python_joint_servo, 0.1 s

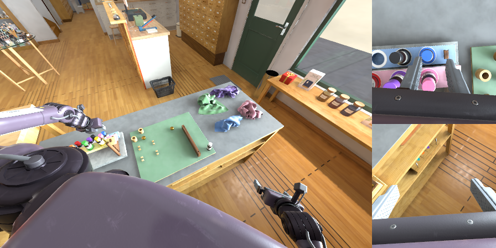R joints -45 19 7 135 -13 -49 28, 369 -259 193, 64 0 -77, 1 -100 0, 110. L joints 67 106 -106 88 -31 -3 116, 302 692 177, 30 26 -92, 66 -75 1, 36. Torso joints 891. Base. Camera 120 34 795, 56 25 -79, 41 -91 0
right.servo_j([-0.794, 0.328, 0.123, 2.363, -0.227, -0.853, 0.484])
right.gripper.move(0.110)
left.servo_j([1.174, 1.845, -1.855, 1.540, -0.533, -0.052, 2.026])
left.gripper.move(0.036)
torso.move(0.891)
base.move(0.000, 0.000, 0.000)

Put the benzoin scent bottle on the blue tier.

left.servo_j([1.164, 1.834, -1.815, 1.651, -0.553, -0.118, 2.005])
